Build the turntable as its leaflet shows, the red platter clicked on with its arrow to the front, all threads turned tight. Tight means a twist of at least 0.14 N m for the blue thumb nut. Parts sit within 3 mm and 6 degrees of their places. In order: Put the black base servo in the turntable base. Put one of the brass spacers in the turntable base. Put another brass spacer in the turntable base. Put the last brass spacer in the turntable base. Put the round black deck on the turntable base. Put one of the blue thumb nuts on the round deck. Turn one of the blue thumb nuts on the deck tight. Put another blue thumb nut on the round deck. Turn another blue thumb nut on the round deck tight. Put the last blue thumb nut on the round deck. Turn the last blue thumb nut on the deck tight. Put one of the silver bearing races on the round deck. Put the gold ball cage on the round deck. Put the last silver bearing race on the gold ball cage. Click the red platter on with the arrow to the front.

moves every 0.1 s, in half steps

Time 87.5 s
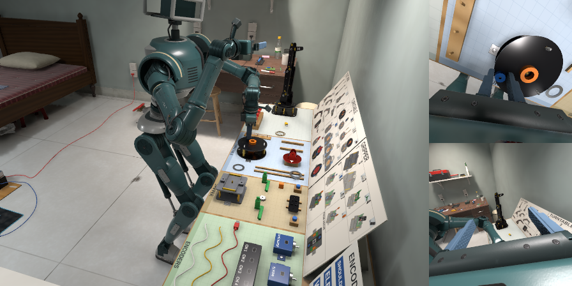C529 R538563560556506583583491445110e476622485 L546679584500600500504500400027e552628659

L500500500500392500500
L500502500502392501500
L500502500502398501484
L500500500500428500500
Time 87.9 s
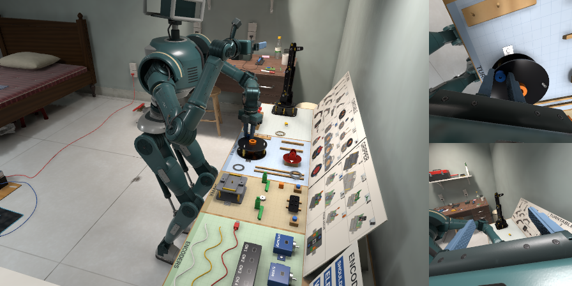C529 R538563560556506583583491445110e476622485 L546679583500600500575500434026e549634658

L500500500500460500500
L500500500500484500500
hold
hold
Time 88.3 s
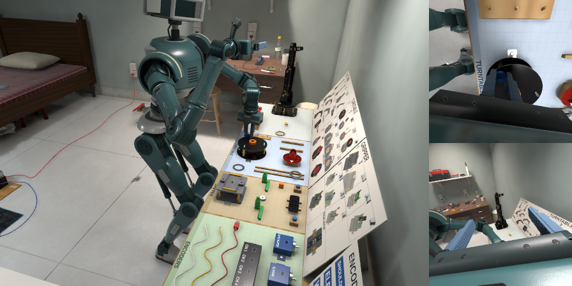C529 R538563560556506583583491445110e476622485 L546679584500600500586500449019e549635658

hold
L500500500500500500500
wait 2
L500500500500546500500
L500500500500592500500
L500500500500608500500
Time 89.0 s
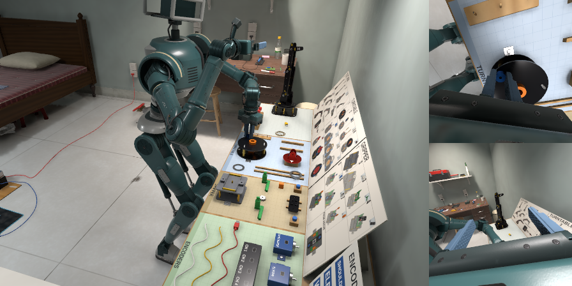C529 R538563560556506583583491445110e476622485 L546679584500600500564500423019e550633658

L500500500498610499500
L501498498500608500500
L499498497500608500500
L499498497498610499500
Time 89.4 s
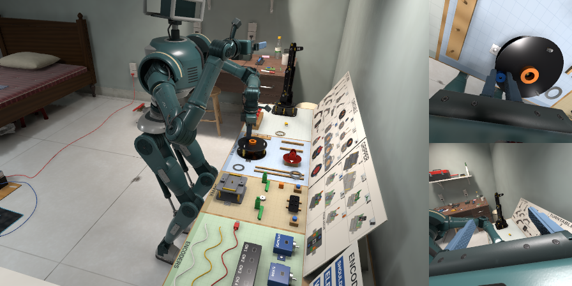C529 R538563560556506583583491445110e476622485 L546679584500600501487501401019e553627659

L499498497498610499500
L499498497498610499500
L499498497498610499500
L499498497498608499500
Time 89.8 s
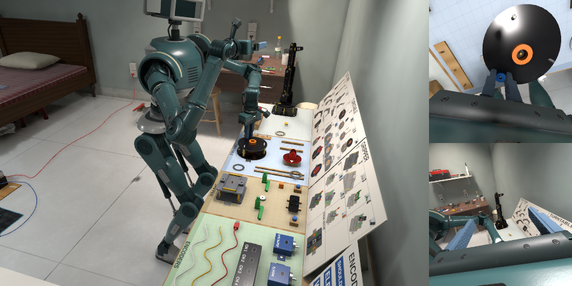C529 R539563560556506583583491445110e476622485 L546679584500600501418501443019e555622658

L499498497498610499500
L499498497500610500500
L499498497500608500500
L498498496497610501500
